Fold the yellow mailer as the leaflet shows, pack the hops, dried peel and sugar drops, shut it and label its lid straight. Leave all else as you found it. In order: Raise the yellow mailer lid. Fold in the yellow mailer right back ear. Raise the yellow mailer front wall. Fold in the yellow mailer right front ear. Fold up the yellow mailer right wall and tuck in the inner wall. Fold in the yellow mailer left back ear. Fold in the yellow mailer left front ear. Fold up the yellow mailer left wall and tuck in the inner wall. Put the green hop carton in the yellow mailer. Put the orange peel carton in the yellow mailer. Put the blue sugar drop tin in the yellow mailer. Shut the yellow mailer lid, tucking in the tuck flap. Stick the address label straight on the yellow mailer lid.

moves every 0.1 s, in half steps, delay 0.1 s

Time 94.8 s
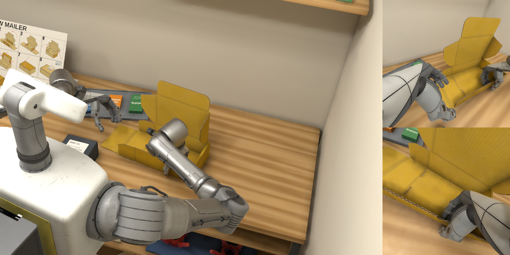C541 R499822557476594474546535582019t515531634i524566634m506567633r489569631e541769469 L443793584540581458443486419064t512489634i525409635m506409636r488408631e331757540

R499532491t502519494i500495499m500500501r500498501
Rt501518494i499495499m500500501
Rt501516495i500498500m500502502
R499526491496502505500t501512497i500501501r500502502
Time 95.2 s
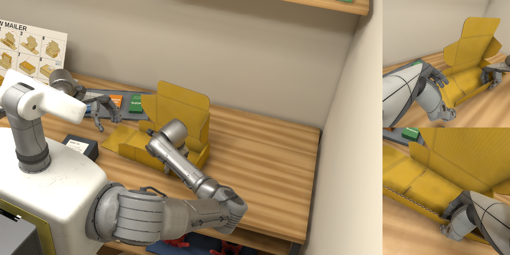C541 R499823557477594474546534582006t517538632i524559632m506562630r489563629e540770469 L443793584540581458443486419064t512489634i525409635m506409636r488408631e331757540

Rt500509498i500503501m500505504
Rt500505499i501505502m500506504
Rt500502500i501507503m500507505 L504498500
Rt499501500i501508503
Rt499499500i501509503m500508505
Rt499499500i501510503
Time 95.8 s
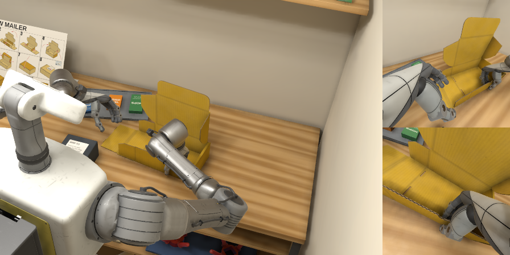C541 R499823557477594474546534582008t516535633i523558632m506561630r489561629e540770469 L443793584540581458443486419064t512489634i525409635m506409636r488408631e331757540

Rt499498501m501509505
Ri501511503
Lt501493501i500492499m500498500
Lt505467500i501478497m500484501r500491500
Lt511438491i503451482m500459497r498476499
Lt516419470i503448473m499439483r495456490
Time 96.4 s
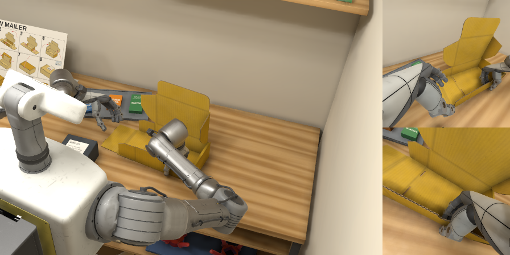C541 R499823557477594474546534582012t515532634i523559632m506561630r489561629e540770469 L443793584540581458443486419059t515472635i526394634m506399637r488404631e331757540

Lt514435466i502465478m498450480r494453481
Lt508465476i501486488m498471482r495467482
Lt502490491i501493493m499489490
Lt501497497i501498498m500498498r499492493
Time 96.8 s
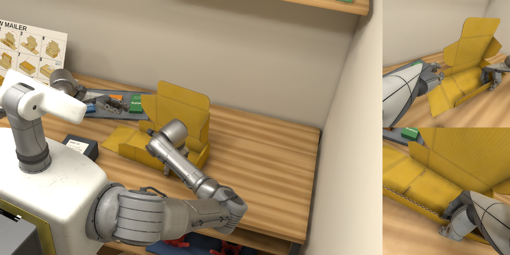C541 R499823557477594474546534582012t515532634i523559632m506561630r489561629e540770469 L443793584540581458443486419037t530399605i528350610m505341617r482353614e331757540

Lt500502500i502509509m500541520r500514509
Lt499508499i502519517m501598508r504572516
Lt498515499i502531521m501612461r507608481
Lt498513499i501523514m501574438r507589445
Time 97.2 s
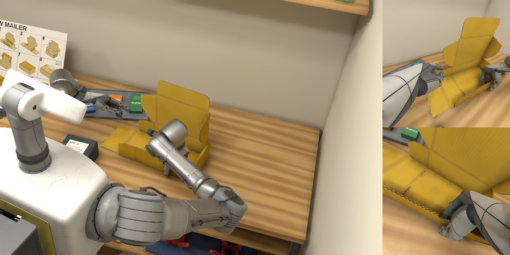C541 R499823557477594474546534582012t515532634i523559632m506561630r489561629e540770469 L443793584540581458443486419000t529402603i531361620m505410634r484394630e331757540

Lt498509500i500515507r504539437
L502500499t499505502i500505502
Lt500502499r500499489
L503502501t500501500i500501501r500500497
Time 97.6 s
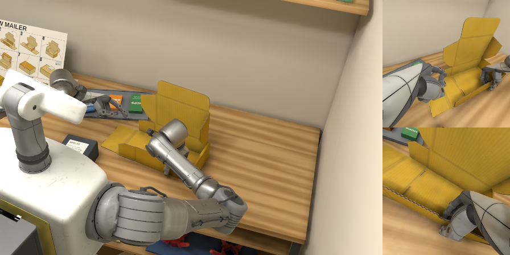C541 R499823557477594474546534582012t515532634i523559632m506561630r489561629e540770469 L443793584540581458443486419000t527413603i531381630m506457576r490459565e331757540

Rt500501500 L506522529498502492500m500500497
L510550562493502481500t500501501
R499524491 L513566583490502476500t500501500
L515570587492500475500m500500497
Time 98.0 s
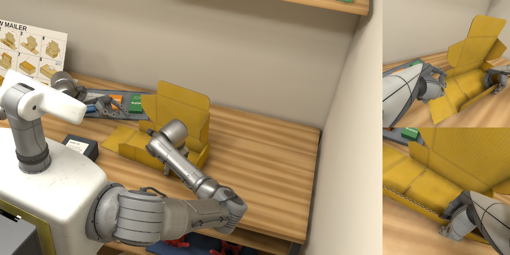C541 R499823557477594474546534582012t515532634i523560632m506561630r489562629e540770469 L444800592546576454440488421000t527414602i531381631m505457575r489459563e334759541

Rt500500499 L522568583492500475500
L528570574492500475500
L553556533496500481500m501500497
Rt500501500 L577538484
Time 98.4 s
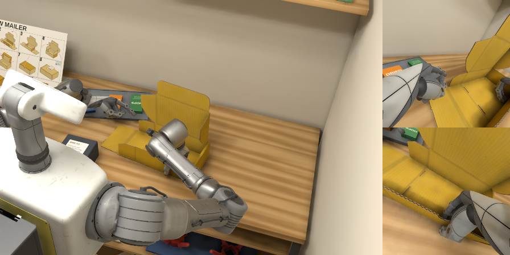C541 R499824557477594474546534582012t516532634i523559631m506560630r489561629e540770469 L450814608559562448438494422000t527414602i531381631m505457573r489459563e351766544

Rt500504500i501509504m500509505 L551518453502498499500
Rt500507499i501507503m500508505 L504506441
Rt500506499 L479504438501496502500m500500497
Rt500503500i501508503m500509505 L487504433505496504500
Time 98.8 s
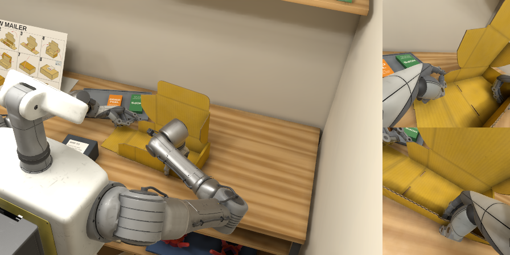C541 R499823557476594474546534582009t516535633i523559632m506560630r489561629e540770469 L457817599560562449438495421000t527414602i531381631m506456572r489459563e354772541

Rt499500500i501509503 L506504429509492506500
Rt499499500 L522502428511490507500
Ri501510503 L540502431513490506500i500503501
Rt500499501 L553502440514488508500
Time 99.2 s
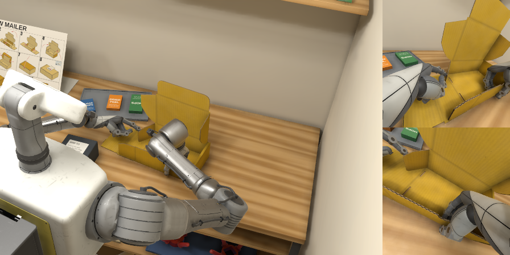C541 R499823557476594474546534582010t516534634i523559632m506561630r489561629e540770469 L458818585560568458443498418000t527415602i531379630m506456571r489459563e344776533

L564502454518488510500i500504501
Rm501510505 L573502470521488511500
L577502488522488513500
Rt500501500 L575504504521488515500
